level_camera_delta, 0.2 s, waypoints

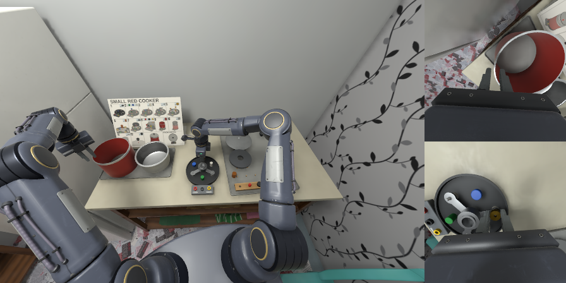R -54 651 477, 0 100 0, 6 0 100, 24. L -573 539 397, 0 100 -1, 67 0 74, 18. Base. Head -14 47. Camera 1504, 0 74 68, 100 0 0

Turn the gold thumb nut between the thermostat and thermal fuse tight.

R501500500500551500494 L501499500500501500500 B500500500
